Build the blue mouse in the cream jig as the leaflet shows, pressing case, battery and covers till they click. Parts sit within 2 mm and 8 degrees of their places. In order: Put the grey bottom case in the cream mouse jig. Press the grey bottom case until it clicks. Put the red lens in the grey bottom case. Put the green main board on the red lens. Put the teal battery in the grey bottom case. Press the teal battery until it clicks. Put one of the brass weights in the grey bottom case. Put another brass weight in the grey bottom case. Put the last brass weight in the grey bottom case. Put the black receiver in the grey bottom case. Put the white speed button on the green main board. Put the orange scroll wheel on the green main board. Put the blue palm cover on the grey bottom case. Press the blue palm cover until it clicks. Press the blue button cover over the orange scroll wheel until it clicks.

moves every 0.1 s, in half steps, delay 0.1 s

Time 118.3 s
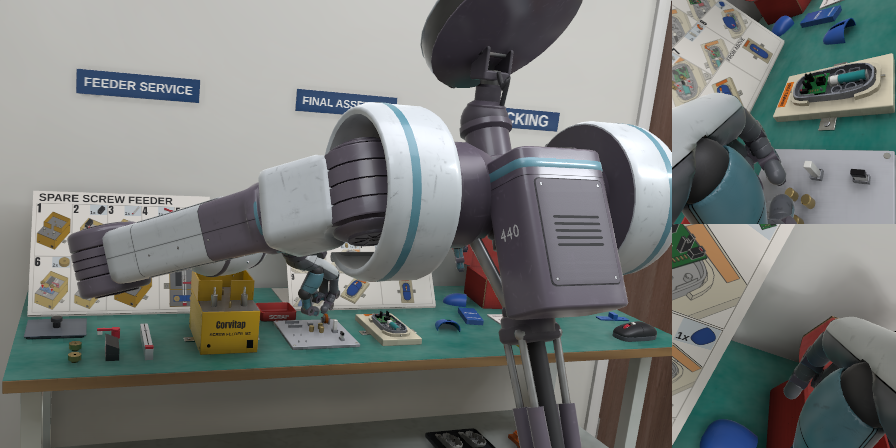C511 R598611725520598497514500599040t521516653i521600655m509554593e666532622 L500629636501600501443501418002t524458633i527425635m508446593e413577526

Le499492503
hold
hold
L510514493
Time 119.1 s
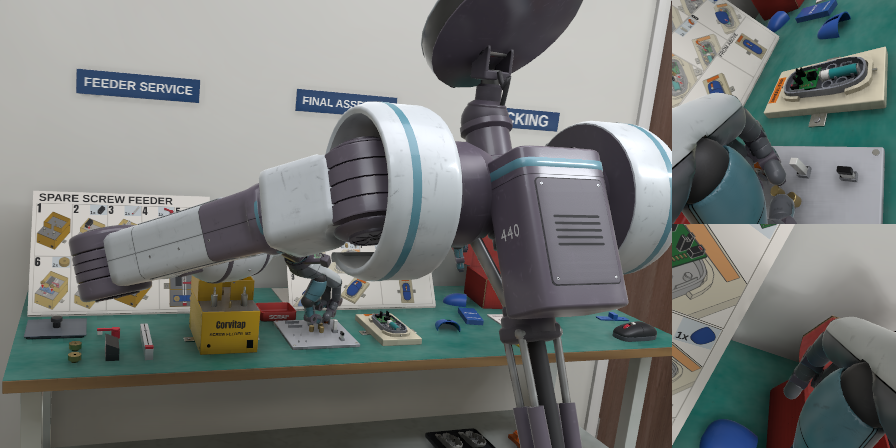C511 R598611725520598497514500599040t521516653i521600655m509554593e666532622 L504634635500600501444501417002t524458633i527425635m508446593e414579526

L502518499
L500512500
hold
hold
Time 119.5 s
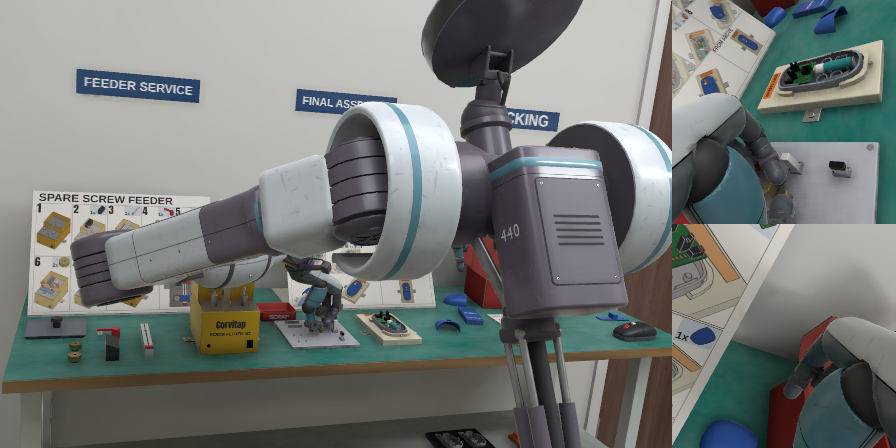C511 R598611725520598497514500599040t521516653i521600655m509554593e666532622 L504637635501600501444501417002t524458633i527425635m508446593e415580526

hold
Lt500495500i500503500
Lt500494500i500505500
Lt500494500
Lt500496500i500505500
Lt500500499i500502499
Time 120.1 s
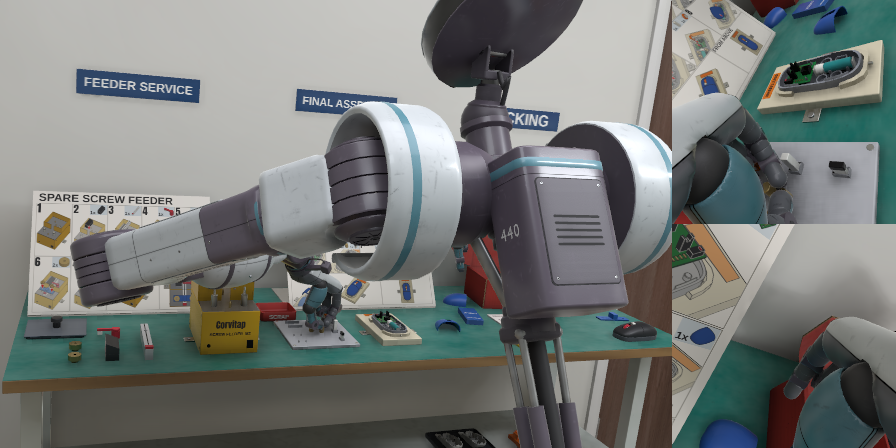C511 R598611725520598497514500599040t521516653i521600655m509554593e666532622 L504637635501600501444501417000t524454634i527428636m508446593e415580526

Lt501498497i501504497m501500498
Lt501495496i501506496m501500496
hold
L502486499t500493497m500500496
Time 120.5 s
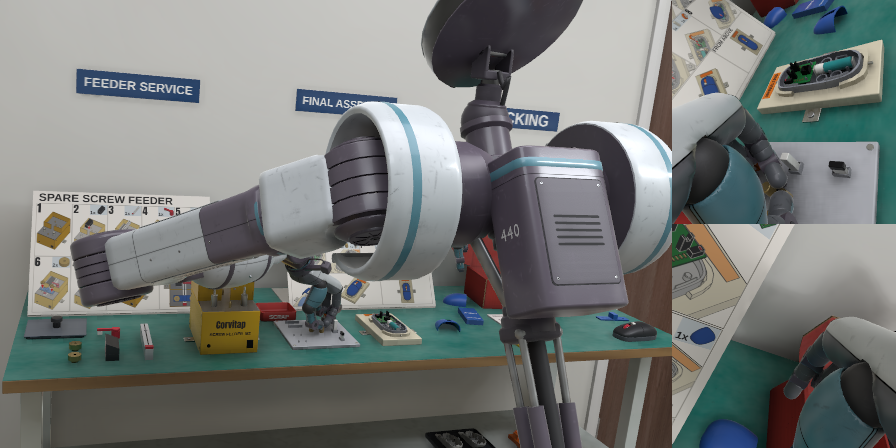C511 R598611725520598497514500599040t521516653i521600655m509554593e666532622 L504637635501600501444501417000t525455633i527429635m509446589e415580526

L502460499500498500500m500500496
L514444502500490500500m500500496
L536454505500476500500m500500496
L558474506498466501500e524512537
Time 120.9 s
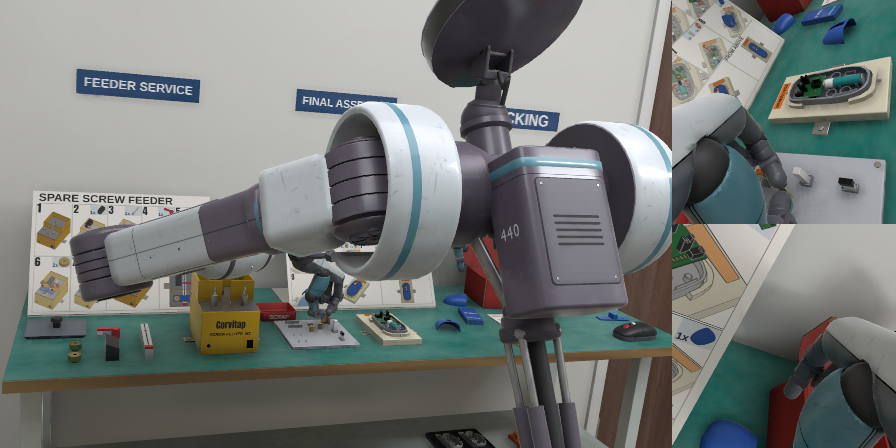C511 R598611725520598497514500599040t521516653i521600655m509554593e666532622 L507628635501600501450502413000t524455633i527429635m509446584e415579528

L563490508498462501500m500500496
L563498508500460500500
L563502508500460500500m500500497
L564500505501460502500m500499498
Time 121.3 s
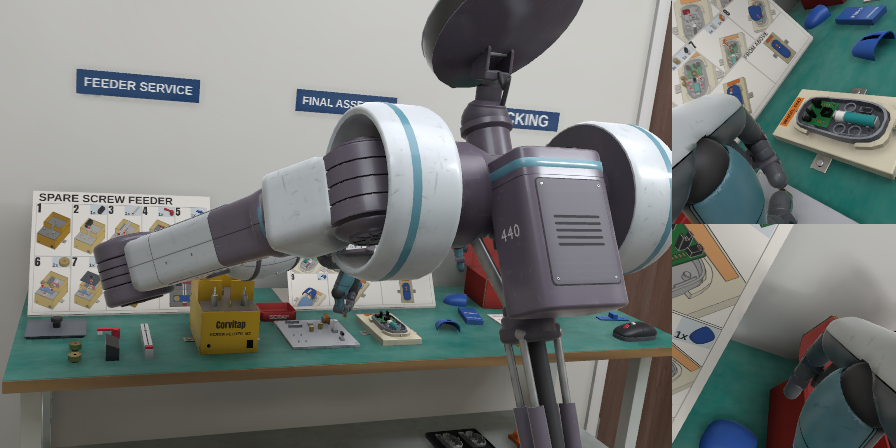C511 R598611725520598497514500599040t521516653i521600655m509554593e666532622 L519627637501600501476501403000t524455633i527429635m509445580e424585537

L565500507501460502500
L565502507501460502500e568530556
L565502507501460502500
L563500508499460503500
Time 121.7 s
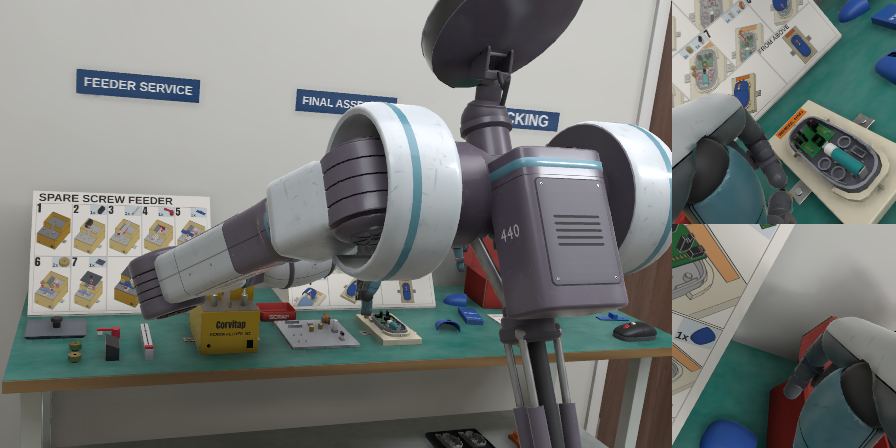C511 R598611725520598497514500599040t521516653i521600655m509554593e666532622 L532627638501600501504501400000t524455633i527429635m509444579e437592548

L562502506499462503500
L549510506501470502500
L532528503501480502500
L513532500499490503500e523512507
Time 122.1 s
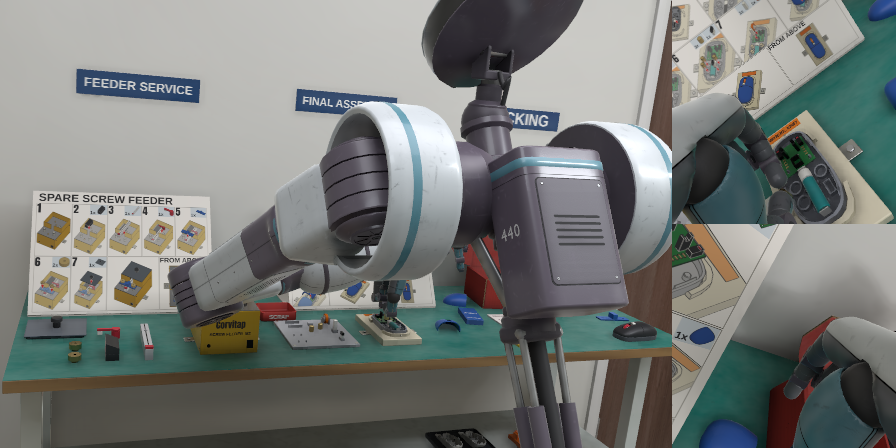C511 R598611725520598497514500599040t521516653i521600655m509554593e666532622 L542628639501600501525501403000t524455633i527429635m509444579e448596555

L506518499e509502505
hold
hold
hold
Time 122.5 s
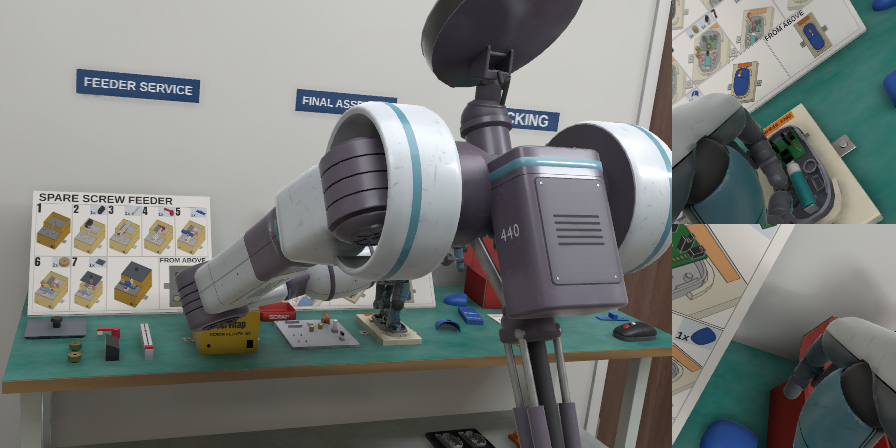C511 R598611725520598497514500599040t521516653i521600655m509554593e666532622 L543631639500600501527501404000t524455633i527429635m509444579e451598556

L501502502502500504500
L502506504501498506500
L501508502
L501508502
L500506500
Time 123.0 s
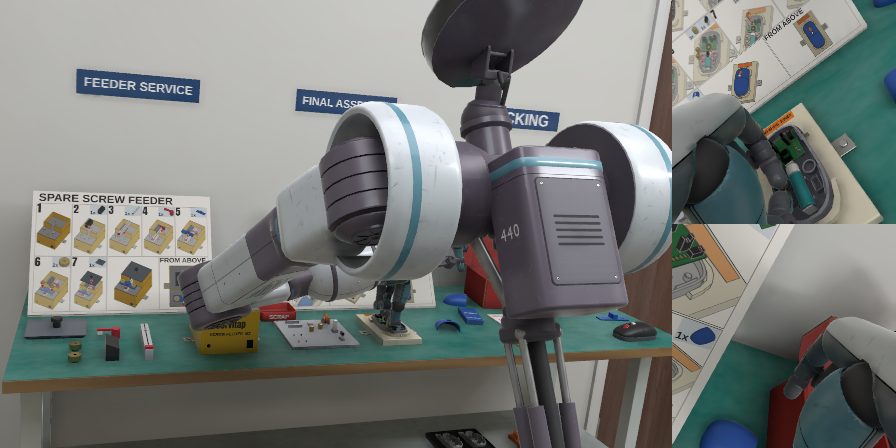C511 R598611725520598497514500599040t521516653i521600655m509554593e666532622 L543633640497600501528502404000t524455633i527429635m509444579e453598557

hold
hold
hold
L500504500
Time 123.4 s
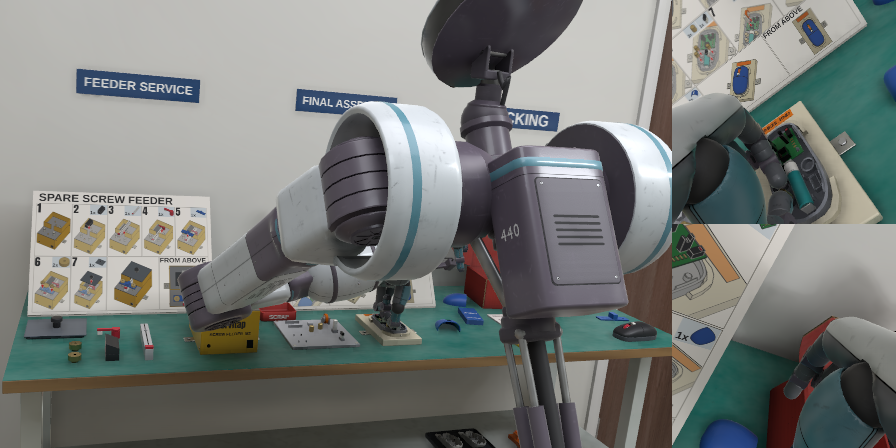C511 R598611725520598497514500599040t521516653i521600655m509554593e666532622 L543633640497600501528502404000t524455633i527429635m509444579e453598557

L500506500
L500506500
hold
hold
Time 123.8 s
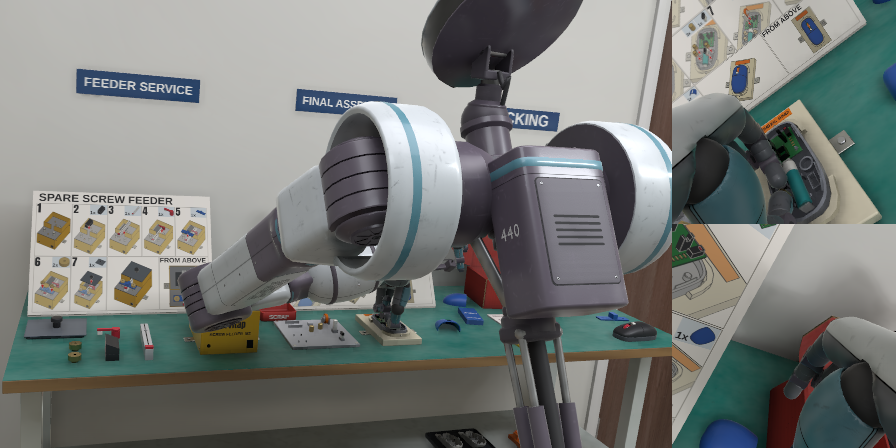C511 R598611725520598497514500599040t521516653i521600655m509554593e666532622 L543634640497600501528502404000t524455633i527429635m509444579e453599557

hold
Lt501497499i501503499
Lt501500500i500501500
L500498500t500501500i500499500
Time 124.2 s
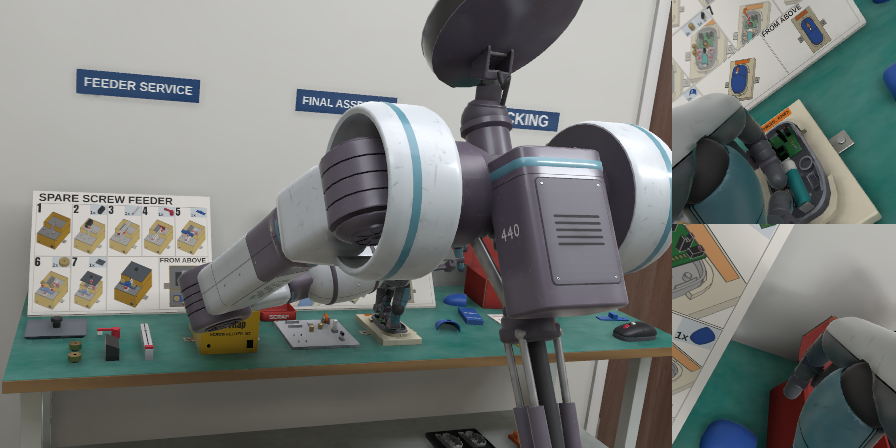C511 R598611725520598497514500599040t521516653i521600655m509554593e666532622 L543634640497600501528502404000t524455634i527429635m509444579e453599557

hold
Lt500502500i500498500
Lt500503500i500497500m500501505
Lm500502509
